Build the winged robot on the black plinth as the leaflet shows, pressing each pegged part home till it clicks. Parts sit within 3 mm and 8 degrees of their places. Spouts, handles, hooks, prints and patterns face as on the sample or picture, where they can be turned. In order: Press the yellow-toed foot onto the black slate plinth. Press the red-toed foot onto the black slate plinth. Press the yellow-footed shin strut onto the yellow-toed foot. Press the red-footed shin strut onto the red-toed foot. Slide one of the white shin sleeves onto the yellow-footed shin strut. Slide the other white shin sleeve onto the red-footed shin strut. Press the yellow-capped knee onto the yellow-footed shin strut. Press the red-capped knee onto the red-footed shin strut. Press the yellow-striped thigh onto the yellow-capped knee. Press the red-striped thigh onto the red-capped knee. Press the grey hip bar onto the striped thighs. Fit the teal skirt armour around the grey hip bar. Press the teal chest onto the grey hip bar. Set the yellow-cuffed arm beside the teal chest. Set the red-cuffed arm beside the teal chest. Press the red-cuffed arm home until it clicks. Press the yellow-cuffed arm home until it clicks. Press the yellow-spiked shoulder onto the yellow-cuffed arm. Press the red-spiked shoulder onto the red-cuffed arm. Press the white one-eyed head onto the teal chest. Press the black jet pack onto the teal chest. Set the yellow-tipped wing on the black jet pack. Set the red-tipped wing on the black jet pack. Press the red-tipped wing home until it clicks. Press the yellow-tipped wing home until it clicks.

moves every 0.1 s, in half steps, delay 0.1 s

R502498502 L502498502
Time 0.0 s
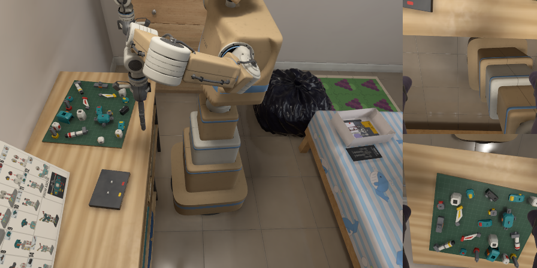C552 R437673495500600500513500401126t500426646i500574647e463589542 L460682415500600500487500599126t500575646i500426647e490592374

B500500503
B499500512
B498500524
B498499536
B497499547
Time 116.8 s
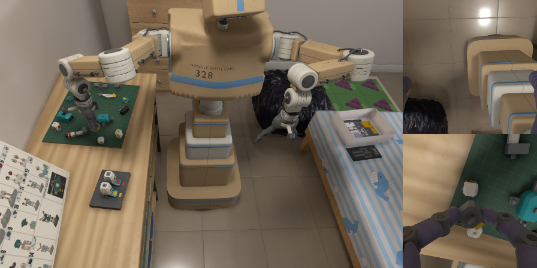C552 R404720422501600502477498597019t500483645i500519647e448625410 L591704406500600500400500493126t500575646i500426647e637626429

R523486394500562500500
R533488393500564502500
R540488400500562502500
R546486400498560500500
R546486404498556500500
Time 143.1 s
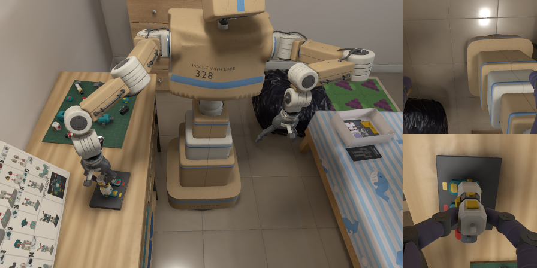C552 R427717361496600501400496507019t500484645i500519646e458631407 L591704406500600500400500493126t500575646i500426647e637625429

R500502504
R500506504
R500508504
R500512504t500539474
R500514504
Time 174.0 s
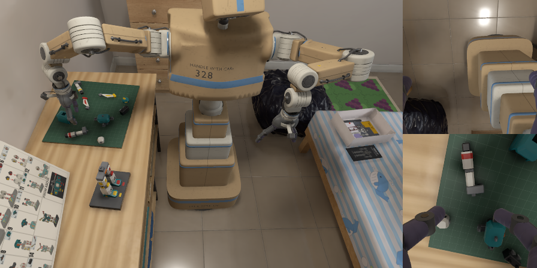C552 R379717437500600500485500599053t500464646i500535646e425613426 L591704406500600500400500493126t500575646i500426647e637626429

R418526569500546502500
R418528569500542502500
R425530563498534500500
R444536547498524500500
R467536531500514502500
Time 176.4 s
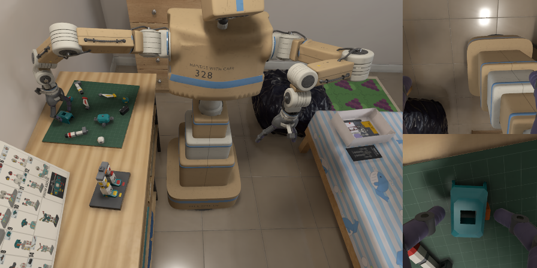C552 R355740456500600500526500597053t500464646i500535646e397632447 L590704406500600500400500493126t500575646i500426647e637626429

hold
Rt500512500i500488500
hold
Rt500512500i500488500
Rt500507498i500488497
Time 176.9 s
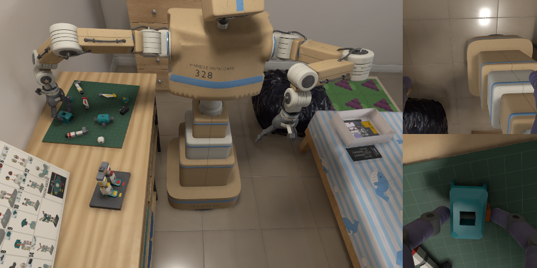C552 R355740456500600500526500597040t500472646i500529647e397632447 L591704406500600500400500493126t500575646i500426647e637626429

Rt500525489i500463483
Rt500540478i500445463
Rt500543474i500442457
Rt500544473i500441455
Rt500543474i500440455
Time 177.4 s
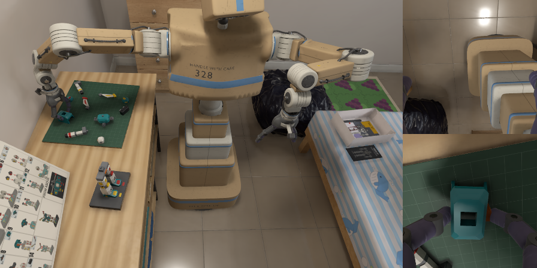C552 R355740456500600500526500597036t500475645i500527646e397632447 L591704406500600500400500493126t500575646i500426647e637626429

Rt500542475
Ri500440456
R506484497500502500500
R511462491500504500500
R526446472500510500500
R546440450500518500500
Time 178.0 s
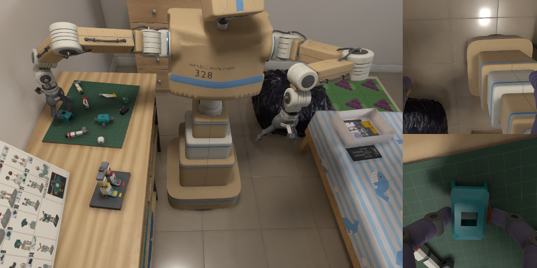C552 R355737455500600500527500596035t500475645i500528646e398630445 L590704406500600500400500493126t500575646i500426647e637626429

R559444433500526500500
R564450426500530498500
R566452424500532498500
R566452424500532498500e562450473
R566454426500534498500e559454481
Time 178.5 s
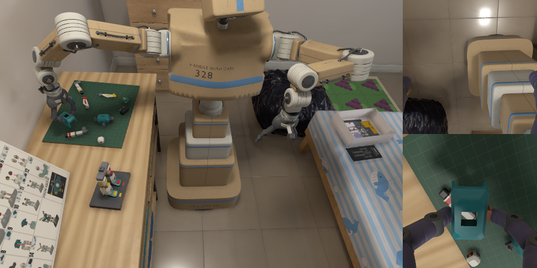C552 R370724438500600500549500587035t500475645i500528646e413615435 L591704406500600500400500493126t500575646i500426647e637626429

R566454424500536498500e559458485
R566454424500536498500
R564454424500538498500
R564452424500538498500
R564454426500538498500i500440455
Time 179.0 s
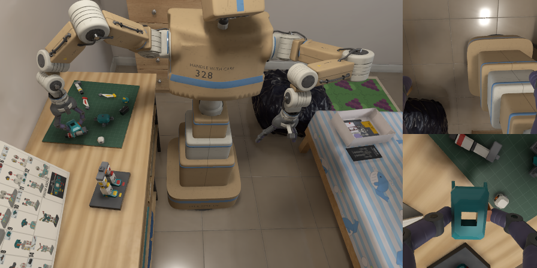C552 R387712417501600500574499567035t500475645i500528646e429604431 L591704406500600500400500493126t500575646i500426647e637626429

R566454424500540498500
R566454424500540498500
R566452422500538498500e545492488
R564452424500536498500e548504478
R566452422500538498500e546510474
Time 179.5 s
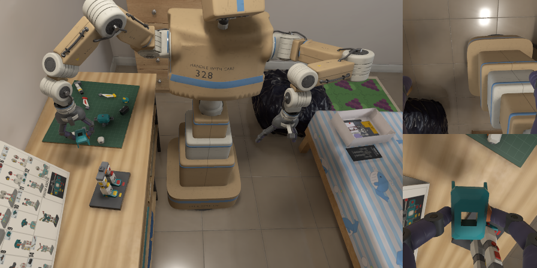C552 R403701396502600500593498537035t500475645i500528646e441598430 L591704406500600500400500493126t500575646i500426647e637625429

R566454424500536498500e536512477
R566458426500534498500e524516478
R566462424500532498500e514524477
R560486431500528498500e507534469
R547526444500526498500e503546462
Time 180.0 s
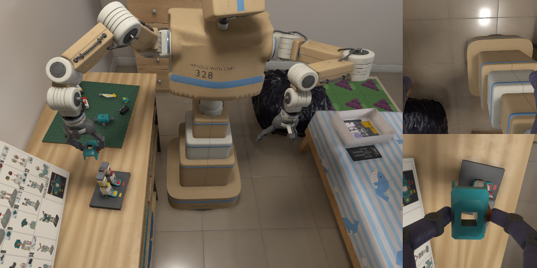C552 R420690375502600500600498507035t500475645i500528646e451602424 L591704406500600500400500493126t500575646i500426647e637626429

R531550463500520498500e505550461
R515554485e507546467
R502538500498504498500e506532479
R500518504
hold
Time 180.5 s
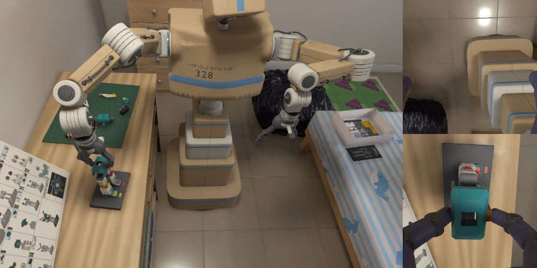C552 R428700366503600501600497493035t500475645i500528646e453612416 L591704406500600500400500493126t500575646i500426647e637625429

hold
hold
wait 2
R501498506
hold
R500496504
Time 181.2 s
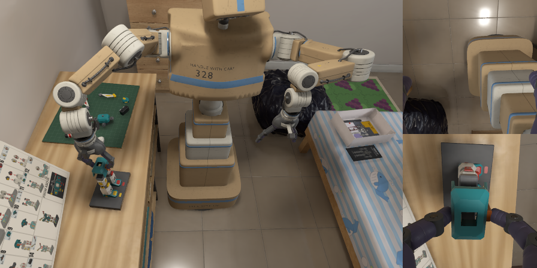C552 R427700367503600500600497493035t500475645i500528646e453612415 L591704406500600500400500493126t500575646i500426647e637625429

hold
hold
R500500502
R500502502
R500506502e501518490
R500508502
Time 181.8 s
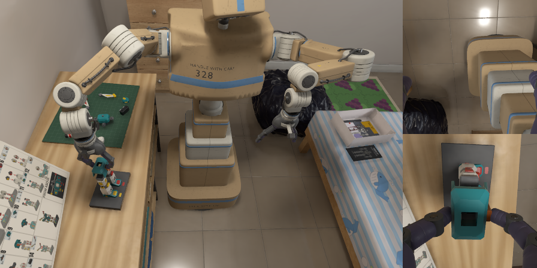C552 R427701366503600500600497493035t500475645i500528646e453612415 L591704406500600500400500493126t500575646i500426647e637625429

R500510504
R500512504
R500512504e503520490
R500510504e505520490
hold
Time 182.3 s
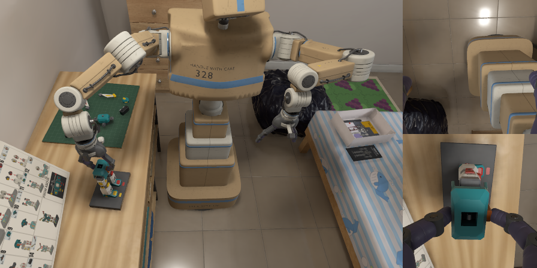C552 R427705367503600500600497493035t500475645i500528646e455616413 L591704406500600500400500493126t500575646i500426647e637625429

hold
hold
R502506502
R502512502
hold
R500500504
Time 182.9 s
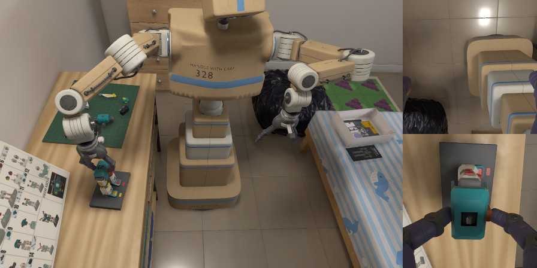C552 R427707366503600500600497493035t500475645i500528646e455618412 L591704406500600500400500493126t500575646i500426647e637625429

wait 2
Rt500533484i500449469
Rt500512496i500480494
Rt500499500i500501500
Rt500497500i500503500
Rt500496500i500504500
Rt500493500i500505500
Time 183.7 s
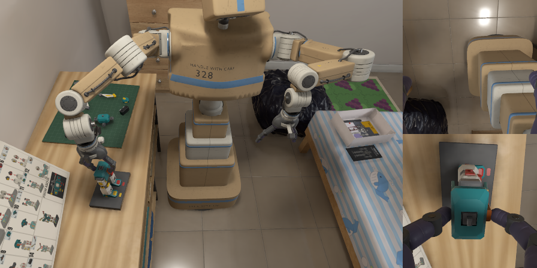C552 R427707367503600500600497493041t500472645i500530647e455618412 L591704406500600500400500493126t500575646i500426647e637625429

Rt500494501
Ri500502500
hold
hold
R501470510500498500500
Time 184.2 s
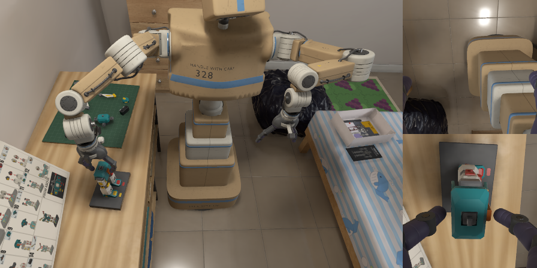C552 R427707367503600500600497493052t500465646i500534647e455618412 L591704406500600500400500493126t500575646i500426647e637625429

R496446522500494502500
R487456555498478502500
R477484586498462500500t500501500i500498500
R472508601500452500500i500499500
R470522601500446502500
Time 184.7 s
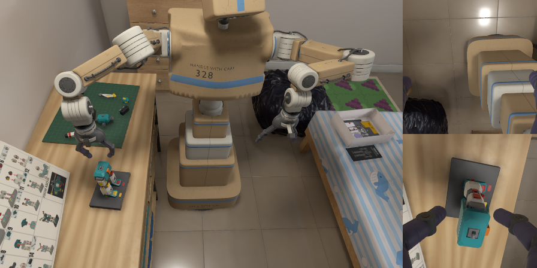C552 R424700379503600499599497512051t500466646i500534647e461612415 L591704406500600500400500493126t500575646i500426647e637625429

R470528599500440502500
R470528599500436502500
R470528601500434502500
R469530603500430502500
R468530601500430502500e471522488
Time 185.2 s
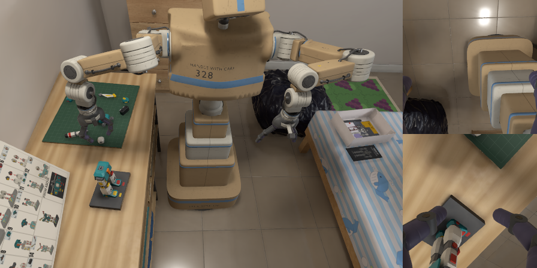C552 R416708405502600499577499563051t500466646i500534647e465616413 L591704406500600500400500493126t500575646i500426647e637625429

R470528599500432502500e461518491
R470528601502432502500
R470526599502434502500
R470528599500436502500
R470530599500440502500
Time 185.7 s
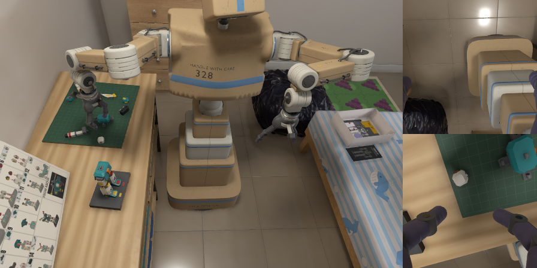C552 R408716431501600500528500596051t500466646i500534647e452622411 L591704406500600500400500493126t500575646i500426647e637626429

R472532597500446502500
R475532588502452502500
R482536568502466502500
R489536541500482500500
R496520520500492500500
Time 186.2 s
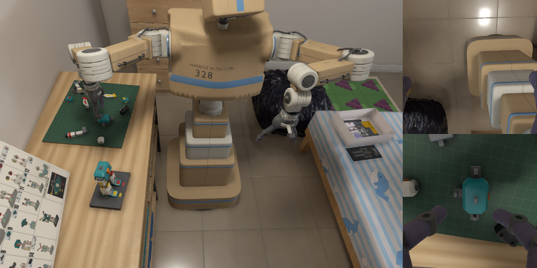C552 R401726452500600500488500599051t500466646i500534647e429630414 L591704406500600500400500493126t500575646i500426647e637626429

hold
R502498502
hold
R500502502
R502520502
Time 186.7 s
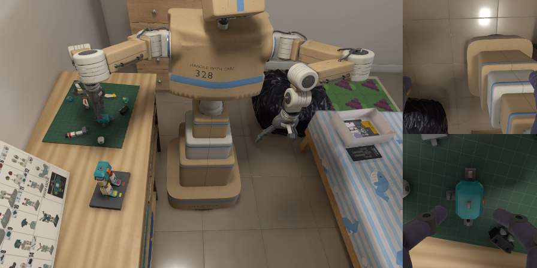C552 R401728454500600500486500599051t500466646i500534647e426632415 L591704406500600500400500493126t500575646i500426647e637626429

R502540502
R502544502
R502536502
R502518502
hold
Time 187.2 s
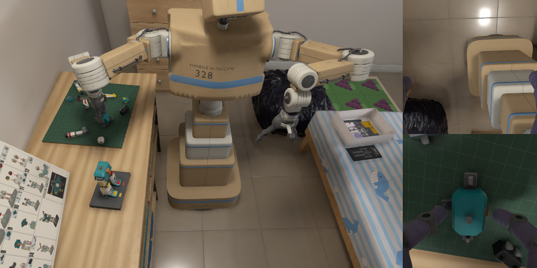C552 R401738454500600500486500599051t500466646i500534647e424639415 L591704406500600500400500493126t500575646i500426647e637626429

hold
Rt500506500i500494500
Rt500512500i500488500
Rt500512500i500488500
Rt500502500i500495500
Rt500518493i500474490
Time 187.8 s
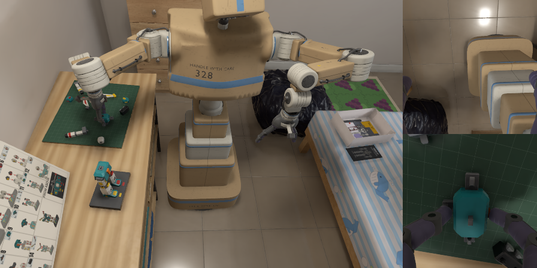C552 R401738454500600500486500599039t500472647i500528648e423640415 L591704406500600500400500493126t500575646i500426647e637626429

Rt500534483i500452473
Rt500538479i500449466
Rt500539479i500447465
Ri500446464
Rt500539479i500445463
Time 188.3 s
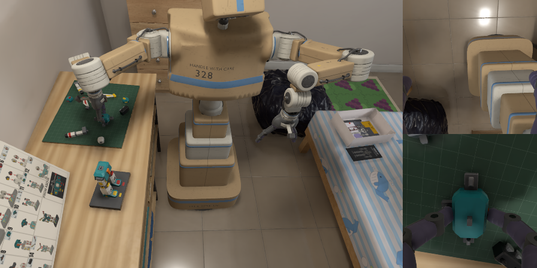C552 R401738454500600500486500599033t500476645i500526646e423640415 L591704406500600500400500493126t500575646i500426647e637626429

Rt500539478i500445461
R502492500t500540477i500444460
R503474492500504500500
R508452479500512500500t500541476i500443458e537456489
R518438452500526500500i500442457e569442480
R526434426500540500500t500542475i500442456
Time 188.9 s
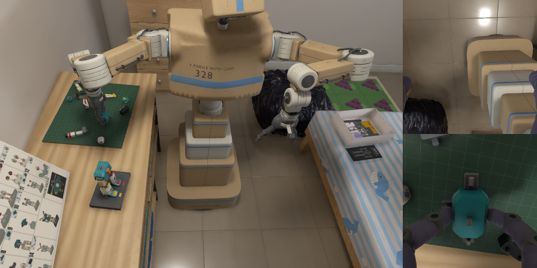C552 R402732450500600500492500600032t500476645i500526646e427636414 L591704406500600500400500493126t500575646i500426647e637626429

R529438411500550500500
R530442407500558500500
R530446405500564500500
R530446405500564500500
R530446405498566500500
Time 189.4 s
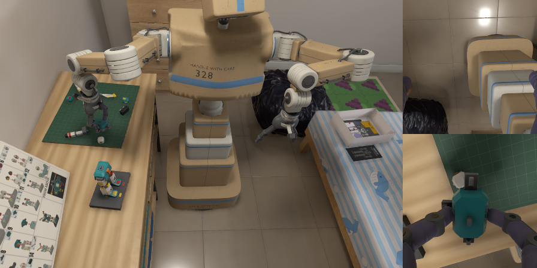C552 R409717426500600501541500591032t500476645i500526646e452623410 L591704406500600500400500493126t500575646i500426647e637626429

R530446405498568500500
R530446405498570500500e538466519
R530446405498570500500e524466520
R530446407498568500500e510468519
R532446405498566498500e496470518
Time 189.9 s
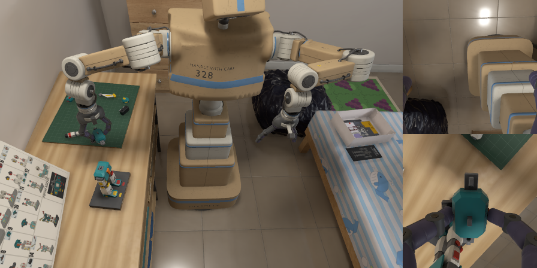C552 R417703400499600501586501551032t500476645i500526646e466614414 L591704406500600500400500493126t500575646i500426647e637625429

R530446405498564498500
R528448405498560500500
R528452405498554500500
R527464413498544500500
R521488436498528498500
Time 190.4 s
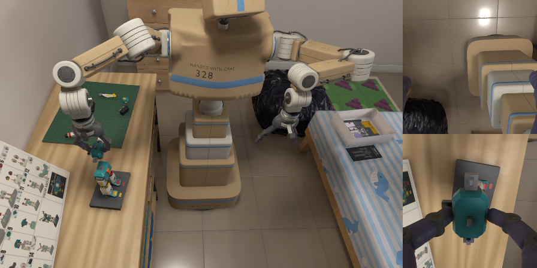C552 R425690374499600501600501502032t500476645i500526646e461608418 L591704406500600500400500493126t500575646i500426647e637625429

R513510461498514498500
R505514486
hold
hold
hold
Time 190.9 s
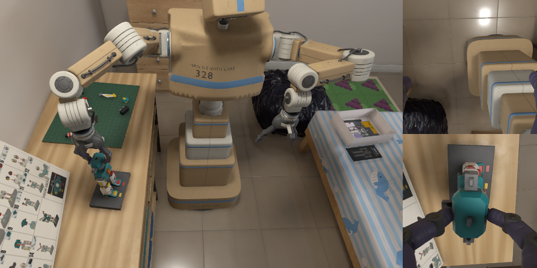C552 R427692366500600501600500492032t500476645i500526646e455610416 L591704406500600500400500493126t500575646i500426647e637625429

hold
R500504502
R500510504
R500512504
R500510504
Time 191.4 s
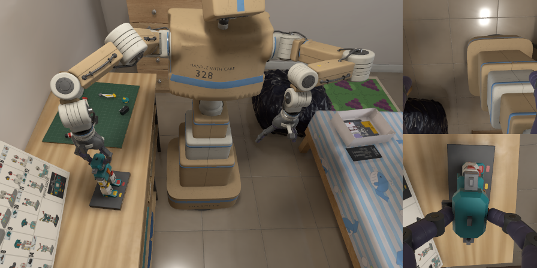C552 R427693367500600500600500492032t500476645i500526646e456611416 L591704406500600500400500493126t500575646i500426647e637625429

hold
hold
hold
R500502502
R502506502
R502508504i500442455
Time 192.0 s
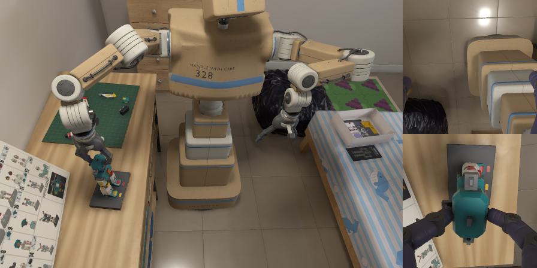C552 R427695367500600500600500492032t500476645i500526646e456612415 L591704406500600500400500493126t500575646i500426647e637625429

R500512504
R500514504
R500518504
hold
hold
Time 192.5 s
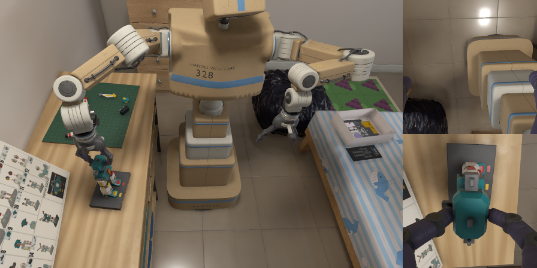C552 R427695367499600500600501492032t500477644i500526646e456612415 L591704407500600500400500493126t500575646i500426647e637626429

hold
R500510504
R500506504
R500502502
R500498504t500533483i500451471
R500496504t500512496i500480494
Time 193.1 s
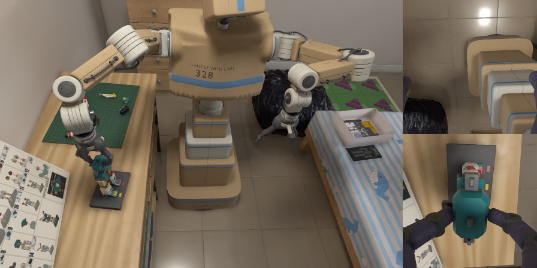C552 R427695366499600500600501492032t500477644i500526646e456612415 L591704406500600500400500493126t500575646i500426647e637626429

Rt500499500i500501500
R500498504t500497500i500502500
Rt500496500i500504500
Rt500492501i500506500
Rt500490501
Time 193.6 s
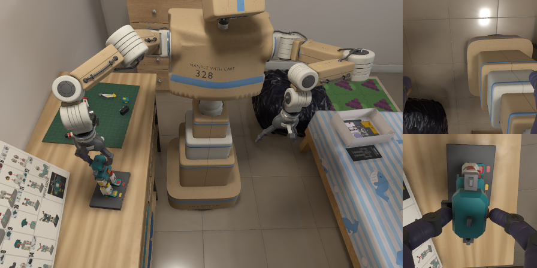C552 R427695367500600500600500492040t500473644i500530647e456612415 L591704406500600500400500493126t500575646i500426647e637625429

Rt500489502i500503500
Rt500489502
Rt500489502
hold
Rt500494501
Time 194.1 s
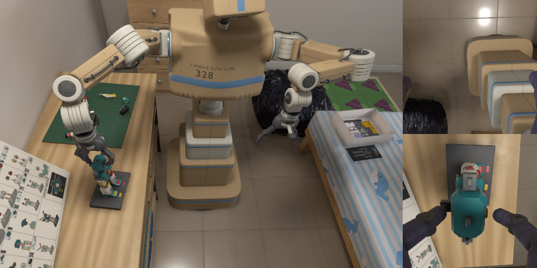C552 R427695367500600500600500492054t500463646i500534647e456612415 L591704406500600500400500493126t500575646i500426647e637625429

Rt500504500
Rt500506499
hold
R500492504
R501466506t500501500
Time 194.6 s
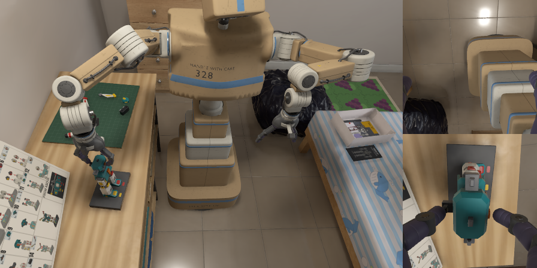C552 R427695367500600500600500492051t500465646i500534647e456612415 L591704406500600500400500493126t500575646i500426647e637625429

R497442512
R482444544500506500500
R464464575502510498500t500494500i500506500
R456496592502514498500t500482500i500518500
R454522596504516498500t500475500i500525500
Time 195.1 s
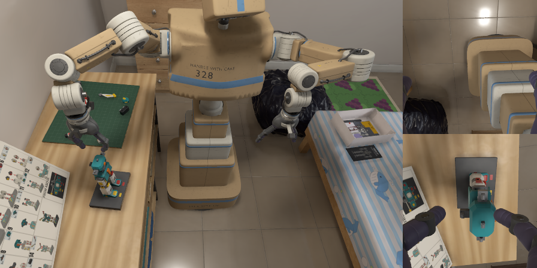C552 R422685377501600500599499487057t500463646i500536647e457605420 L591704406500600500400500493126t500575646i500426647e637625429

R454534598504518498500
R452536596504518496500
R452536596504520498500
R450538599504522498500
R452536596504522498500
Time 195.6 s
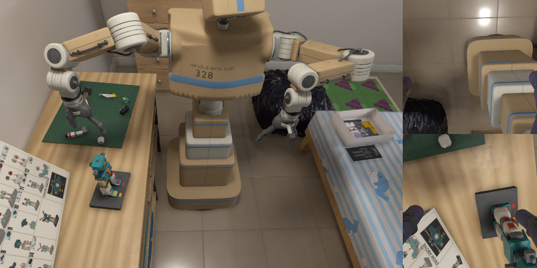C552 R409695402504600502595497470102t500440646i500559647e456605420 L591704406500600500400500493126t500575646i500426647e637625429

R454534596506520497500
R454536596506522497500
R452536594504522498500e434514506
R452536596504524498500
R452534598506524497500
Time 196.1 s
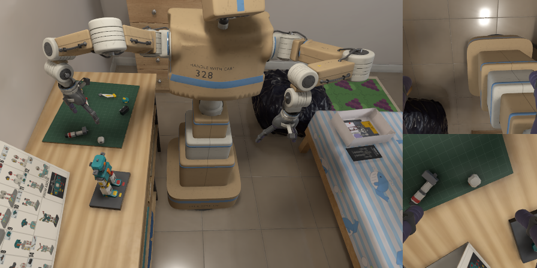C552 R397705427508600504587495452102t500440646i500559647e442608420 L591704406500600500400500493126t500575646i500426647e637625429

R452534598506524497500
R454534594506522497500
R454536594506522497500
R454536594506522497500
R454534596506522499500
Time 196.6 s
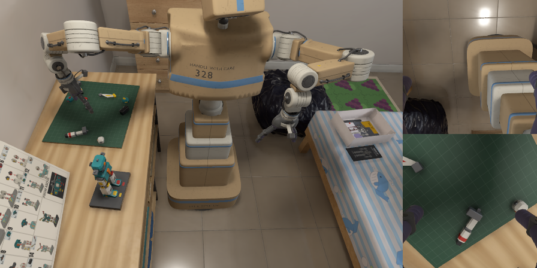C552 R384715452512599506575495434102t500440646i500559647e420615427 L591704406500600500400500493126t500575646i500426647e637625429

R452534598506522499500
R452534596506520499500
R454536594504520500500
R456534594504520500500
R454534596506518499500
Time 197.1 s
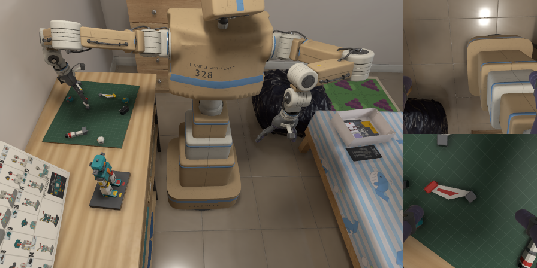C552 R371725478516598508560497420102t500440646i500559647e401625443 L591704406500600500400500493126t500575646i500426647e637626429

R454534594506516499500
R455532588504514502500
R464526573502512502500
R473520559502508502500
R487508533502504502500
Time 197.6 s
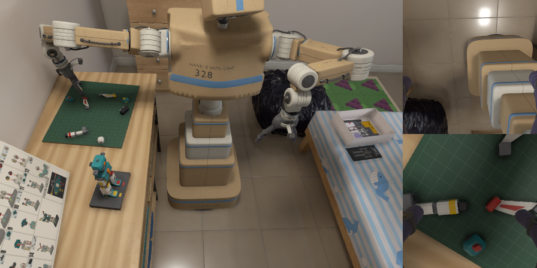C552 R360734500519598509549499413102t500440646i500559647e389639465 L591704406500600500400500493126t500575646i500426647e637626429

R495500512
hold
hold
hold
R502488502e500488502 L500486504e498488500
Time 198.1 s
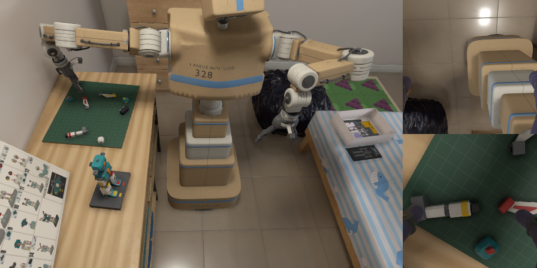C552 R359735502518598510548500412102t500440646i500559647e388642469 L591704406500600500400500493126t500575646i500426647e637626429

R502472502e500472504 L502470502e498472500
R502460502e500460504 L502462502e498464500
R502462502e500460504 L502466502e496466500
R502478502e500476504 L502480502e496480498
hold
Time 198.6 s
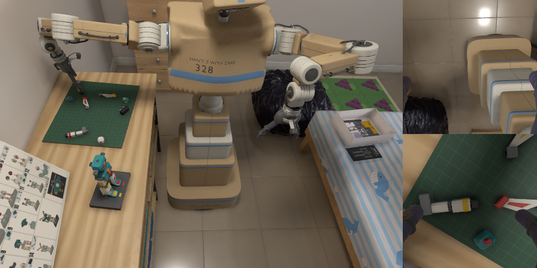C552 R359728502518598510548500413102t500440646i500559647e388634469 L591697406500600500400500493126t500575646i500426647e637619429

hold
hold
hold
hold
B497498500
B489493500
